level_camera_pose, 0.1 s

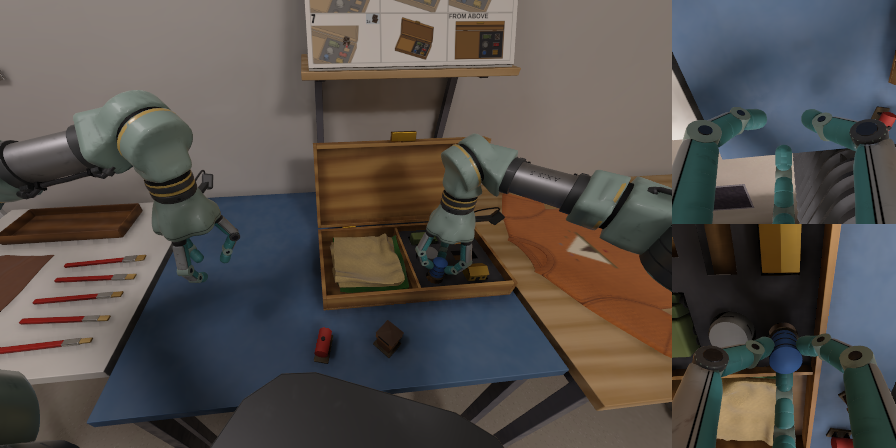R 231 449 401, 3 100 -4, -42 -2 -91, 26, tips 0 -19 146, 19 11 146, -19 11 146. L -231 364 325, 0 100 0, 88 0 47, 39, tips 0 28 146, 24 -14 146, -24 -14 147. Base. Head 15 40. Camera 526, 0 65 76, 100 0 0
R558612350503600496458498409026t500500500i500500500m500500500 L442591331500600500588500547039t500500500i500500500m500500500 B500500500 E500500

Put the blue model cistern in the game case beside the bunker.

R558615350503600496458498409011t500508497i490495496m510494495 Lt500499500
